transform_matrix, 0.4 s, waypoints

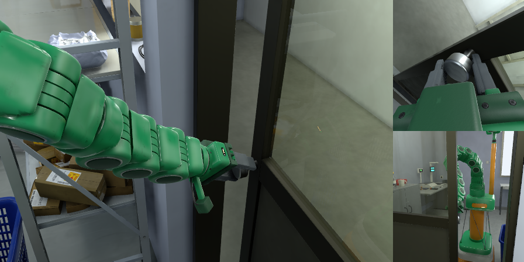R 780 -33 888, 83 17 -53, 55 -39 73, 44. Camera 449 -619 1456, 30 76 -57, 93 -35 1
matrix: 0.081 0.553 0.829 0.780 0.903 -0.393 0.174 -0.033 0.422 0.734 -0.532 0.888; gripper: 0.044

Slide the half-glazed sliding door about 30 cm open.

matrix: 0.100 0.527 0.844 0.781 0.901 -0.408 0.149 -0.095 0.423 0.745 -0.516 0.888; gripper: 0.035
